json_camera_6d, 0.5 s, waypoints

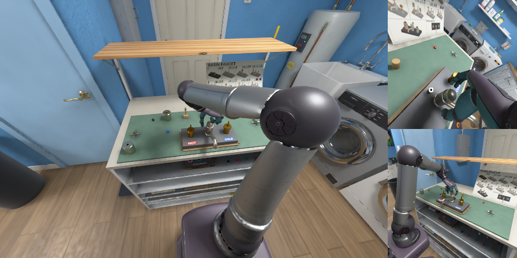R 81 -31 660, 0 69 72, 96 -21 20, 63, tips 15 8 124, 24 86 126, 6 85 125, -10 41 65, -22 39 59. Base. Head -7 46. Camera 580, 0 -70 -72
{"arm": {"position": [0.081, -0.031, 0.660], "rotation": [-0.291, -0.688, 0.664, 0.957, -0.210, 0.201], "gripper": 0.063, "thumb": [0.015, 0.008, 0.124], "index": [0.024, 0.086, 0.126], "middle": [0.006, 0.085, 0.125], "ring": [-0.010, 0.041, 0.065], "little": [-0.022, 0.039, 0.059]}, "base": [0.000, 0.000, 0.000], "head": [-0.130, 0.800]}

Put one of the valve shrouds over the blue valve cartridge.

{"arm": {"position": [0.041, -0.074, 0.653], "rotation": [-0.413, -0.655, 0.633, 0.911, -0.298, 0.286], "gripper": 0.063, "thumb": [0.015, 0.008, 0.124], "index": [0.024, 0.086, 0.126], "middle": [0.006, 0.086, 0.125], "ring": [-0.010, 0.040, 0.066], "little": [-0.022, 0.039, 0.059]}, "base": [0.000, 0.000, 0.000], "head": [-0.130, 0.800]}
